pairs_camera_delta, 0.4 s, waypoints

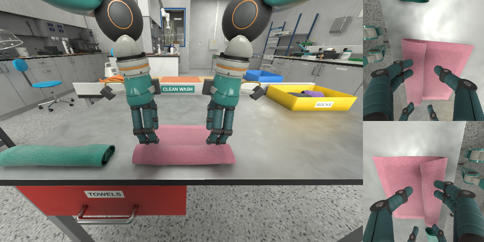R 80 29 334, -10 84 54, 0 54 -84, 42, tips 0 -31 145, 12 29 147, -12 29 147. L -75 28 335, 11 84 54, 0 -54 84, 42, tips 0 31 145, 12 -29 146, -12 -29 147. Base. Head 0 30. Camera 1063, 0 -87 -50

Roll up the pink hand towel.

R: position x=+1 y=+27 z=-47 rotation rx=+11.3 ry=+0.1 rz=-0.3 grip=+36 thumb thumb_x=+0 thumb_y=-18 thumb_z=+0 index index_x=+0 index_y=+19 index_z=+0 middle middle_x=+0 middle_y=+19 middle_z=+0 | L: position x=+2 y=+30 z=-49 rotation rx=+10.5 ry=+0.0 rz=+0.0 grip=+36 thumb thumb_x=+0 thumb_y=+18 thumb_z=+0 index index_x=+0 index_y=-19 index_z=+0 middle middle_x=+0 middle_y=-19 middle_z=+0 | base forward=+0 left=+0 turn_left=+0.0
